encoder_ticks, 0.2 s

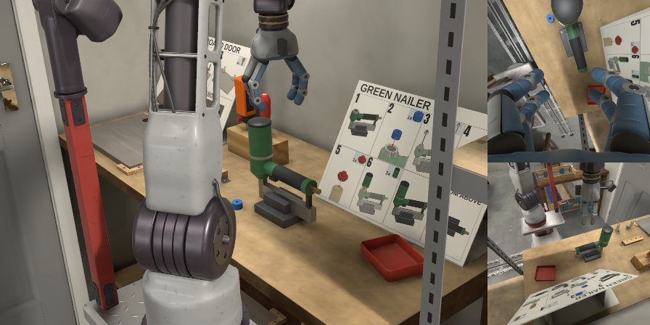R joints -33 9 103 0 68 51, 681 256 302, 0 -1 -100, 95 -30 0, 66, tips 18 -43 147, 18 39 147, -18 39 147, -18 -39 147. Torso joints 386. Camera -124 -750 744, 53 74 -41, 80 -60 -6
1669,2149,3223,2046,2823,2628,66,18,-43,147,18,39,147,-18,39,147,-18,-39,147,386

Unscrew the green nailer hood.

1638,2195,3172,2048,2828,2970,56,18,-41,147,18,30,146,-18,30,146,-18,-30,146,386
